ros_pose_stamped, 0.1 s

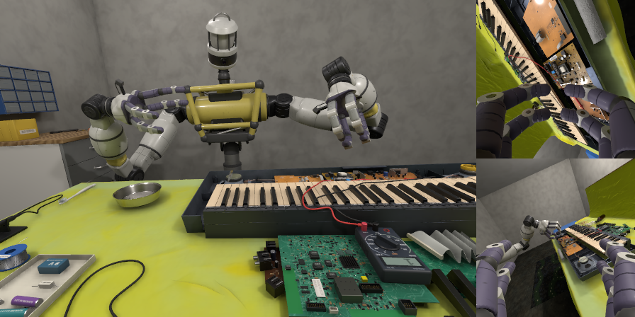R 663 -120 1038, 10 99 -7, 91 -12 -39, 202, tips 29 -117 235, 29 116 235, -29 116 235, -29 -116 235. L 739 536 897, 69 0 -73, -63 51 -59, 27, tips 29 30 211, 29 -23 211, -29 -23 211, -29 23 211. Camera 1538 256 1047, -96 -13 -24, -12 99 -6
right_pose: {position: {x: 0.6628, y: -0.1195, z: 1.0378}, orientation: {x: -0.631, y: -0.371, z: -0.405, w: 0.548}}
right_gripper: {position: 0.2017}
right_thumb: {thumb_x: 0.0295, thumb_y: -0.1166, thumb_z: 0.2347}
right_index: {index_x: 0.0295, index_y: 0.1164, index_z: 0.2347}
right_middle: {middle_x: -0.0295, middle_y: 0.1164, middle_z: 0.2347}
right_ring: {ring_x: -0.0295, ring_y: -0.1164, ring_z: 0.2347}
left_pose: {position: {x: 0.7393, y: 0.5363, z: 0.8973}, orientation: {x: -0.462, y: 0.807, z: -0.181, w: 0.321}}
left_gripper: {position: 0.0269}
left_thumb: {thumb_x: 0.0295, thumb_y: 0.0296, thumb_z: 0.2106}
left_index: {index_x: 0.0295, index_y: -0.0229, index_z: 0.2108}
left_middle: {middle_x: -0.0295, middle_y: -0.0229, middle_z: 0.2108}
left_ring: {ring_x: -0.0295, ring_y: 0.0232, ring_z: 0.2109}

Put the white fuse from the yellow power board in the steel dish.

right_pose: {position: {x: 0.6625, y: -0.1198, z: 1.0382}, orientation: {x: -0.631, y: -0.370, z: -0.406, w: 0.548}}
left_pose: {position: {x: 0.7414, y: 0.5269, z: 0.8900}, orientation: {x: -0.387, y: 0.861, z: -0.132, w: 0.302}}
left_gripper: {position: 0.0212}
left_thumb: {thumb_x: 0.0295, thumb_y: 0.0240, thumb_z: 0.2106}
left_index: {index_x: 0.0295, index_y: -0.0223, index_z: 0.2108}
left_middle: {middle_x: -0.0295, middle_y: -0.0223, middle_z: 0.2108}
left_ring: {ring_x: -0.0295, ring_y: 0.0225, ring_z: 0.2110}
